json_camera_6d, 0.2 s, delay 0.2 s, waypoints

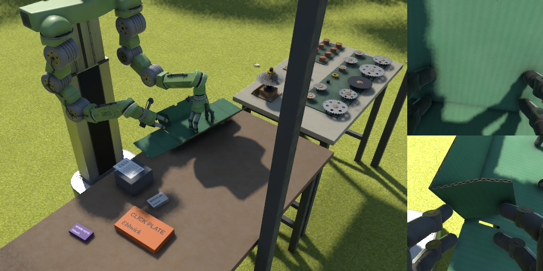R -219 -60 1928, 44 25 86, 85 21 -49, 49, tips 19 -32 148, 18 34 148, -18 29 147, -18 -29 147. L -9 -56 1979, 6 82 56, 65 -46 60, 96, tips 18 60 146, 18 -51 147, -18 -60 147, -18 60 146. Base. Camera 2002, 1 -78 -63
{"right": {"position": [-0.219, -0.060, 1.928], "rotation": [0.305, -0.945, 0.115, 0.846, 0.213, -0.488], "gripper": 0.049, "thumb": [0.019, -0.032, 0.148], "index": [0.018, 0.034, 0.148], "middle": [-0.018, 0.029, 0.147], "ring": [-0.018, -0.029, 0.147]}, "left": {"position": [-0.009, -0.056, 1.979], "rotation": [-0.755, -0.332, 0.565, 0.653, -0.460, 0.601], "gripper": 0.096, "thumb": [0.018, 0.060, 0.146], "index": [0.018, -0.051, 0.147], "middle": [-0.018, -0.060, 0.147], "ring": [-0.018, 0.060, 0.146]}, "base": [0.000, 0.000, 0.000]}

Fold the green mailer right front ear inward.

{"right": {"position": [-0.239, -0.023, 1.882], "rotation": [0.333, -0.936, 0.113, 0.825, 0.231, -0.516], "gripper": 0.050, "thumb": [0.019, -0.033, 0.147], "index": [0.018, 0.033, 0.147], "middle": [-0.018, 0.033, 0.147], "ring": [-0.018, -0.033, 0.147]}, "left": {"position": [-0.011, -0.043, 1.990], "rotation": [-0.761, -0.325, 0.561, 0.644, -0.479, 0.596], "gripper": 0.104, "thumb": [0.018, 0.057, 0.147], "index": [0.018, -0.064, 0.147], "middle": [-0.018, -0.060, 0.147], "ring": [-0.018, 0.061, 0.147]}, "base": [0.000, 0.000, 0.000]}
